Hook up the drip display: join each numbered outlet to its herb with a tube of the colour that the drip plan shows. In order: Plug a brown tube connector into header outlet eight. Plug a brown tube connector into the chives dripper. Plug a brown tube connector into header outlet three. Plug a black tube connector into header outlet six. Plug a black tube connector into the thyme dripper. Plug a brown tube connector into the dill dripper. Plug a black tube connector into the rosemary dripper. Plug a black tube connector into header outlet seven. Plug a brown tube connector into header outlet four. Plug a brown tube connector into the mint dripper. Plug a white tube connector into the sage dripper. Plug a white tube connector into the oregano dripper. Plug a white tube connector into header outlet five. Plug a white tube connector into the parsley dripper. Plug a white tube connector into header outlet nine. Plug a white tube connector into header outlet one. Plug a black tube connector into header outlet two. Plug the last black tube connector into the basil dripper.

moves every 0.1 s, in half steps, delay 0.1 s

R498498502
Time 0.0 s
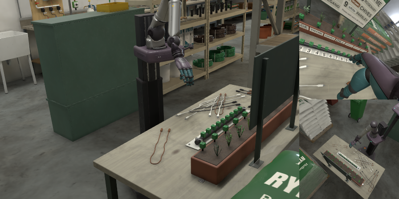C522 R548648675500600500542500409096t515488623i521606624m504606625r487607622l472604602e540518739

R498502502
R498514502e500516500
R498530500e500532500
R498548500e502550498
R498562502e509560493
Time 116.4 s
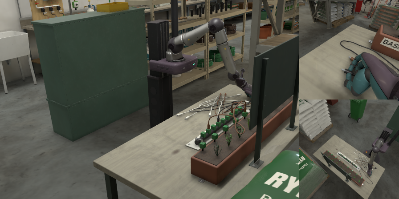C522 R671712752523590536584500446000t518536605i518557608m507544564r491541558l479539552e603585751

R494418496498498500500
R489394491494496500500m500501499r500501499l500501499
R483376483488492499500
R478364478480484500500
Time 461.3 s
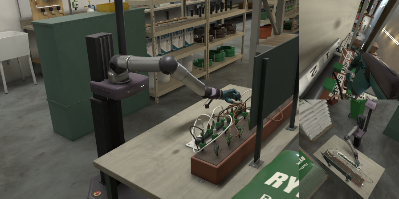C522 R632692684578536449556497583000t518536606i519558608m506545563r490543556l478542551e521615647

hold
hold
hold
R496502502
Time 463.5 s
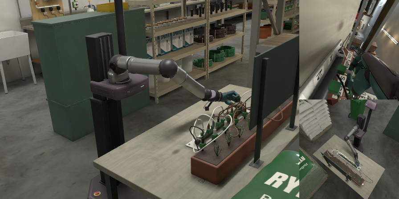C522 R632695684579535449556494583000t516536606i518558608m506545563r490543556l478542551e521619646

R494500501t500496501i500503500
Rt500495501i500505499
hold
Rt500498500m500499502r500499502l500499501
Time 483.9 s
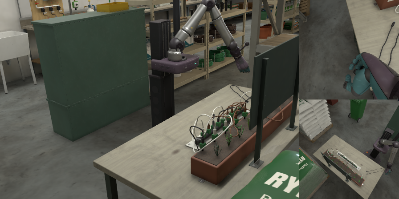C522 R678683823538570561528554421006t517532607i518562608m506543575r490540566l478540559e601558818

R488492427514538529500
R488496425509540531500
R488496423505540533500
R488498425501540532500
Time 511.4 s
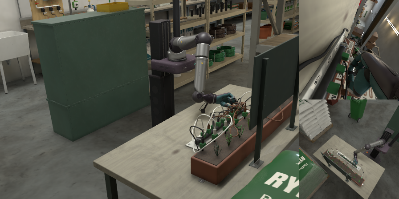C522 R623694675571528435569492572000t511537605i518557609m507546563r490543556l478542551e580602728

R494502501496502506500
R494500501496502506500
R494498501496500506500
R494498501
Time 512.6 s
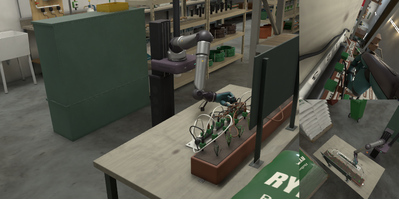C522 R622693675570529434569497572000t515536606i518557609m507546562r490543556l478542551e581599730

hold
hold
R502498502
R504496500
R508496501
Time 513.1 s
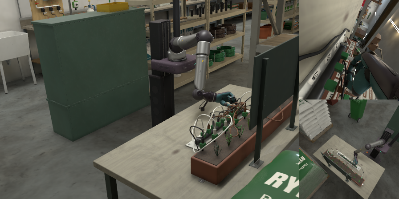C522 R623693675570529434569497572000t515536606i519557609m507546562r490543556l478542551e581599730

R508498501
hold
R502502500
R500504502
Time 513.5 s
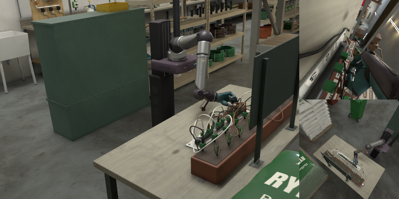C522 R624693674570529434569497572000t516536606i519557609m507546562r490543556l478542551e582599730

R500506502
R498506502
R496506504
R494506505m500500501
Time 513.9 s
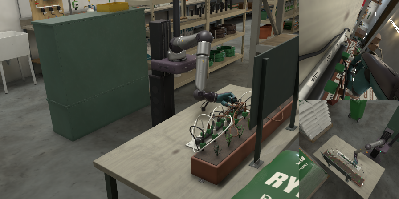C522 R624693674570529434569497572000t515536607i519557609m507546562r490543556l478542551e582600730

Rt503511494i501488493
R494504503t504513493i502486491
Rt504515491i503485490
Rt505517490i504483488
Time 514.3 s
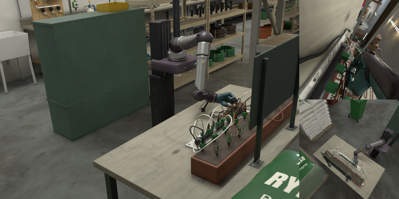C522 R623694675570529434569497572000t515536606i519557609m507546563r490543556l478542551e582600729

Rt505518489i504482487
Rt505519489i504481487
hold
hold
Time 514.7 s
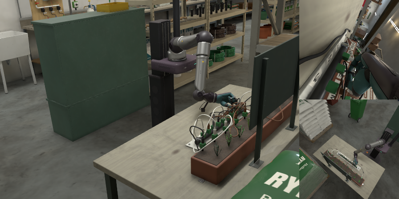C522 R623694675570529434569497572000t515536606i518557609m507546563r490543556l478542551e582600729

R498506502
R496510502
R496514502
R496516502
R494518501502502498500
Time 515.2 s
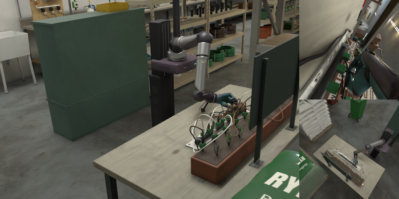C522 R623695674570528434569497572000t514536606i518557609m507546563r490543556l478542551e581601729

R494518501
R494518501
R494518503502500500500
hold
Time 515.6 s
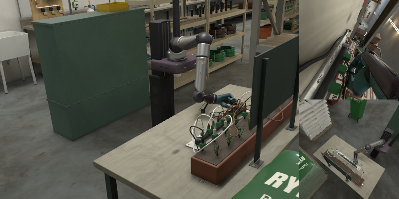C522 R623696675570528434569496572000t513537606i518557609m507546563r490543556l478542551e581603729

R494512503
hold
hold
R496504502
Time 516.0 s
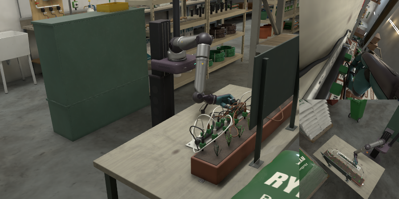C522 R623696675570528434569496572000t513537606i518557609m507546563r490543556l478542551e581603728

R500498502t506518489
R500496502t505513492i503486490m500499502r500499502l500499501
Rt504502499i501498496m500499506r500499504l501498505
Rt503495501i499506498m500497509r500497508l500499506
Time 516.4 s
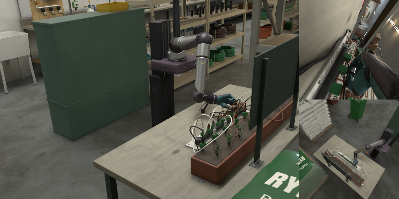C522 R623696675570529434569496572000t515536606i519557609m507545564r490543557l478541551e581602729

Rt503493502i499507499m500499508r500499505l501498507
Rt503492502i499507500m500500506
Rt502494500m500500502r500500502
Rt501495499i499503500m500500501r500499503l500500501
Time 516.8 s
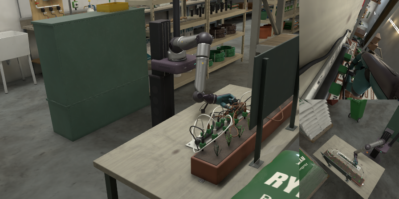C522 R623696675570529434569496572008t517531607i518564607m507543573r490541563l479539559e581602729

Rt501497499
R494492503t500501499i500499499
R489484507t501505499i501495499m500500498r500500499l500500499
R478480518t501509497i502492497m500500497r500500497l501500497
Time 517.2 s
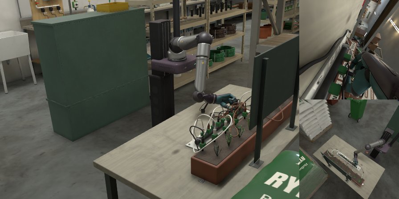C522 R623695675570529434569496572010t517529606i517566607m507543574r490540566l478539559e581602729

R469478530t501509497i502491497m500500497
R458466541t499497502i499502502m500500502r500500502l500500501
R452450546r500500502l500500502e497450518
R456430543t499493503r500500502
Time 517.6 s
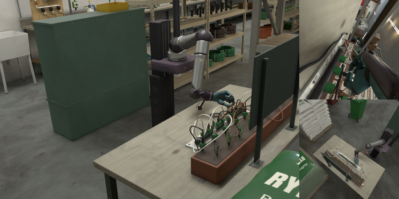C522 R618691680570529434570496572002t518535605i519560606m507543572r490540564l479539558e580598730

R465422535r500500501l500500501
R478438522i500501500
hold
hold
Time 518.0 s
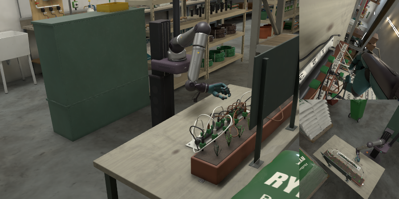C522 R612680685570529434570496572008t517530607i518564608m507543574r490540566l478539559e579586735

hold
hold
R517498515501500510500t500502499i500498499
R534498529502502522500t501504498i501496498m500500498r500501498l501501498
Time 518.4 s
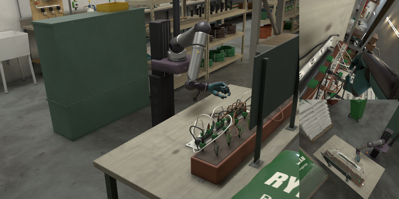C522 R612680685570529434569496572008t517530607i518564608m507543574r490540566l478539560e579586735

R545496538501510534500t500502499i500498499m499500500r500501500l501500500
R543498536499518538500t500503499i500497499m500500498r500500498l500500499
R538498531497530534500t500499501i500501501m500500502r500500501l500500501
R532498529498538528500l500500501
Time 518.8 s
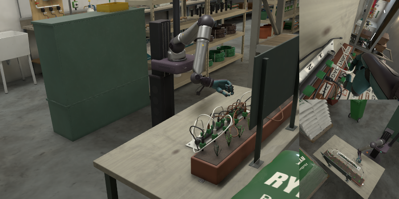C522 R619680690560541431573508568003t517534605i518561607m506543572r490540565l479539559e586578743

R530498527502546520500t500498501
R526498526505548512500
R526498524510550505500
R524498524514550501500
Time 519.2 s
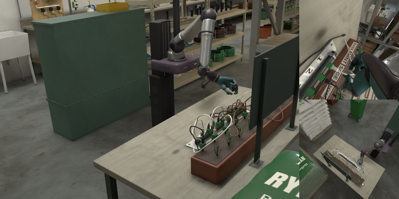C522 R623680693536547419586516548006t518532606i518562608m506543575r490541566l479539560e592570755

R524498524518548496500
R524500524523546492500
R524498522525542488500
R522500520529540486500
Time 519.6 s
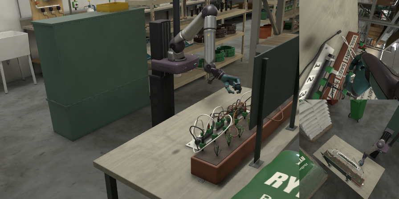C522 R627681697515555418596510525006t518532606i518562608m506543575r490541566l479539560e595566764

R520498520532536483500
R521498518534534481500
R521498518536530479500
R519498516536528477500
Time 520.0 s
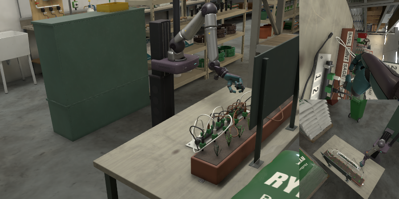C522 R630681700505568427600498505006t518532606i518562608m506543575r490541566l479539560e594563767

R519498516538524477500
R517498515540522477500
R517498513540520475500
R515498513540520475500
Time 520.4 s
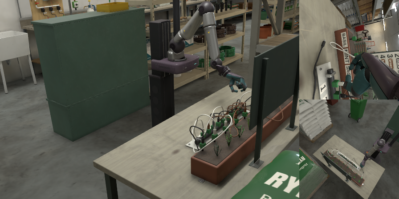C522 R633682703505581442598486489006t518532606i518562608m506543575r490541566l479539560e590561765

R515500513542518475500
R515500513542518475500
R515500513542518473500
R515500513540518473500
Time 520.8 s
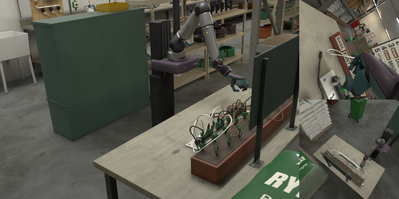C522 R637682706513592464593476472006t518532606i518562608m506543575r490541566l479539560e581560758

R517500515538520473500
R517500515536522473500
R519502518534528475500
R521504518534532477500
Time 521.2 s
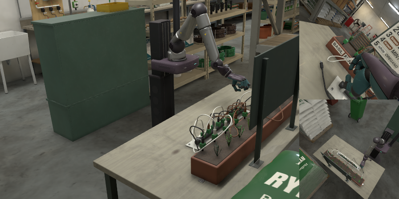C522 R640683709523595480586470458006t518532606i518562608m506543575r490541566l479539560e577561754

R520508520532534481500
R520512520532536483500
R517514517531536485500
R515516515533538487500
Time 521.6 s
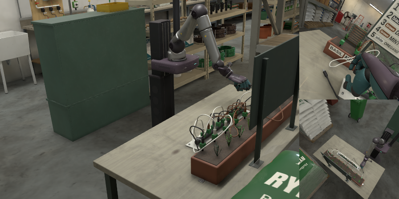C522 R644684712531595492572471437006t518532606i518562608m506543575r490541566l479539560e577563752

R513518515535538491500
R513520513535536493500
R511522513535536495500
R509526511535538495500
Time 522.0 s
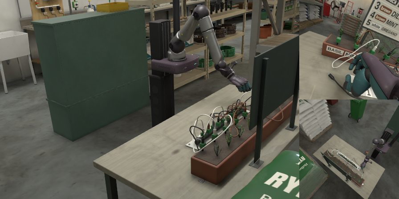C522 R647687715536593503555481419006t518532606i518562608m506543575r490541566l479539560e580565752

R509534511532538497500
R511546511530536498500
R511558511522526500500
R513560513
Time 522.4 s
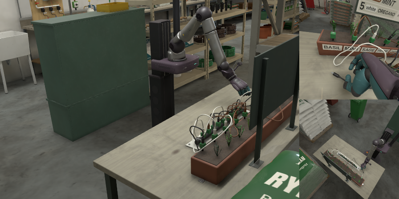C522 R649693717540591512537496407006t518532606i518562608m506543575r490541566l479539560e584567752

R507546511506506500500
R503526506
hold
hold
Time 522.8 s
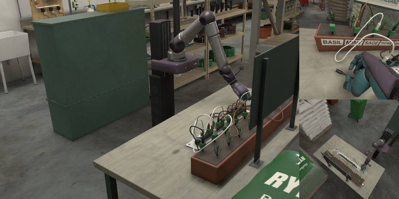C522 R650701718540591514533500406006t518532606i518562608m506543575r490541566l479539560e589573750

hold
R516512501500504500500
R532526501500506500500
R544536502500508500500
R542538501498508500500
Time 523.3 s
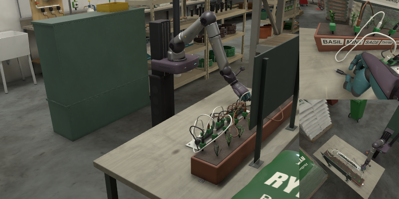C522 R652702718540590514532500405006t518532606i518562608m506543575r490541566l479539560e592575750

R534536501
R522534500498504500500
R510530501
R504526500500502500500
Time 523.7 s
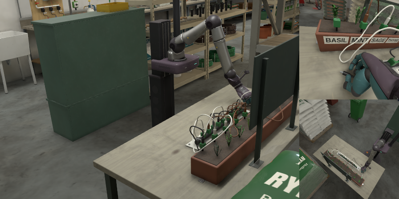C522 R659709718541591512528500404006t518532606i518562608m506543575r490541566l479539560e600582752

R500522502
R500518500
hold
hold
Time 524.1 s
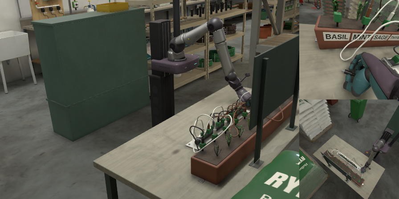C522 R659713718541591511527500404006t518532606i518562608m506543575r490541566l479539560e602585751

hold
hold
R498502500
hold
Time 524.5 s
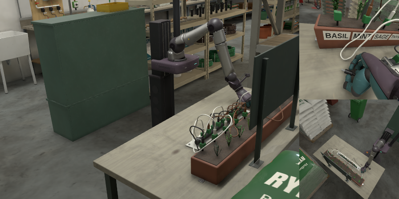C522 R659714718541591511527500404006t518532606i518562608m506543575r490541566l479539560e602585751

hold
hold
Ri499500500
hold
Rt499499501
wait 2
R498500502
R498498502
R498496502
hold
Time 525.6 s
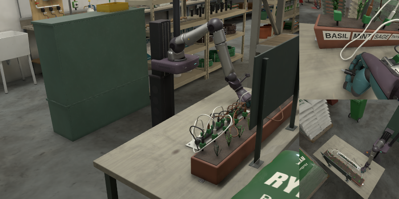C522 R659714718541591511527500404006t517532606i518562608m507543575r490541566l479539560e602585751

hold
hold
Rt500505500i500495500
hold
Ri501495500
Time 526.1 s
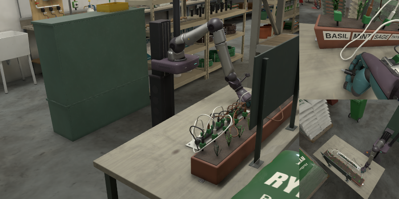C522 R659713718541591511527500404004t517533607i518560608m507543575r490541566l479539560e602585751

Rt500498499i500499499
Rt501505496i501493496m500500498r500500499l500500499
Rt502512492i502488492m500500497r500500497l500500497
Rt503518490i504485490m500500497l501500497
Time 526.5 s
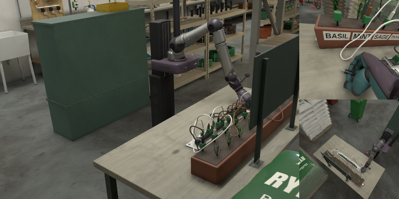C522 R659713718541591511527500404001t517534606i518557607m507543573r490541565l479539559e602585751

Rt502516491i503486491m500500497r500500497
Rt502516491i503484491m500500497r500500497l501501497
Rt502516491m500500497
Ri503484490m500500497r500500497
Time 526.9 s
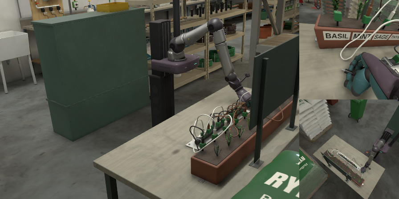C522 R659713718541591511527500404000t518536606i519557608m507543569r490540561l479540555e602585751

Rm500500497r500500497l500500498
hold
Rm500500497r499501497l500500498
R498496500
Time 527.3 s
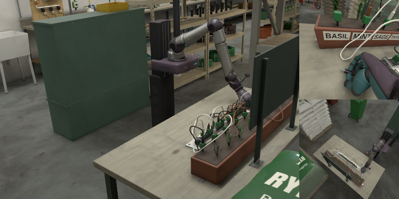C522 R659713718541591511527500404000t518536606i519557608m507543566r491540558l479540553e602585751

R498484500
R498468500m500501498r500501499l500501499
R498444500500498500500
R500424500500494500500
